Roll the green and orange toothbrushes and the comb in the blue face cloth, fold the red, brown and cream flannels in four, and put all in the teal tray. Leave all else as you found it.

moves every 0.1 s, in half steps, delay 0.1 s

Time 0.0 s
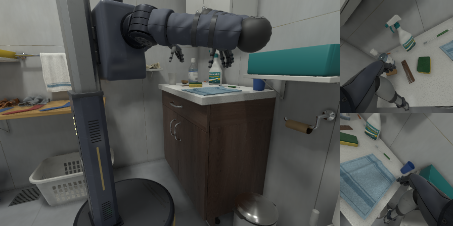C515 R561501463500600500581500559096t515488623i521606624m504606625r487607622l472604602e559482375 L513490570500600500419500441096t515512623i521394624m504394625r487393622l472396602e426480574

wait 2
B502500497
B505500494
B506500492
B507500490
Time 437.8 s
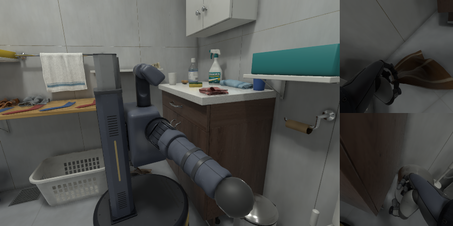C515 R562670434484587547595500533016t517525607i517568608m507544574r490540566l478539559e539584337 L420722584500600499515498401000t518462606i522446607m507455562r490457556l478458551e391601558

L528468498496504499500e513472529
L530468499e522468538
L528468498497502500500e521470535
L528470498497502500500e517474527
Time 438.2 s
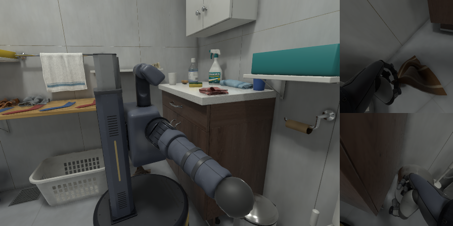C515 R562670434484587547595500533016t517525607i517568608m507544574r490540566l478539559e539584337 L425715584500600496514496401000t518462606i522446607m507455562r490457556l478458551e394595565

L526474499497502500500e515476523
L520478500498502499500
L514486501498502499500
L509492501
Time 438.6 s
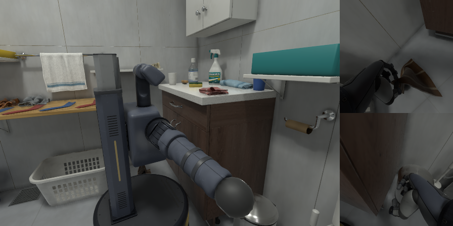C515 R562670434484587547595500533016t517525607i517568608m507544574r490540566l478539559e539584337 L430711583501600495512495401000t518462606i522446607m507455562r490457556l478458551e397591569

hold
hold
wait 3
L501500498
L504502495
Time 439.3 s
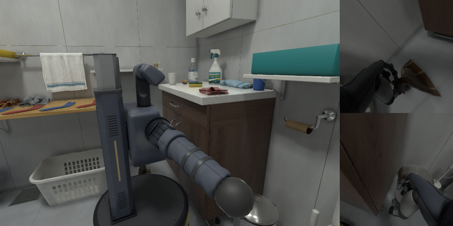C515 R562670434484587547595500533016t517525607i517568608m507544574r490540566l478539559e539584337 L430710583501600495512495401000t518462606i522446607m507455562r490457556l478458551e397590570

L506504492e504506501
L509506487500502500500e508508503
L513508485e506510502
L518512478498502499500e507516500
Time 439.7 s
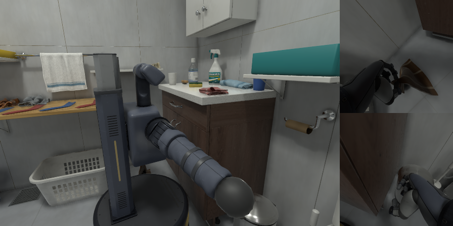C515 R562670434484587547595500533016t517525607i517568608m507544574r490540566l478539559e539584337 L432712581501600495511495401000t518462606i522446607m507455562r490457556l478458551e398592570

L522512476497504500500e512520501
L525514471497504500500e515522503
L529514469498504499500e519526504
L529514469498506499500e523524506
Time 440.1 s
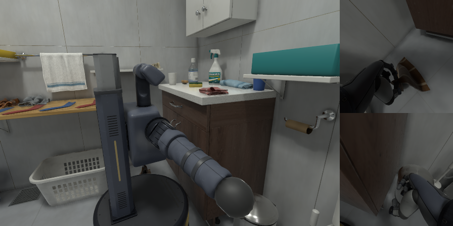C515 R562670434484587547595500533016t517525607i517568608m507544574r490540566l478539559e539584337 L438715575501600493508493401000t518462606i522446607m507455562r490457556l478458551e401597570

L531512468497506500500e526522509
L532512469497506500500e530522509
L533510472497508500500e533520512
L531508473497508500500e535516513
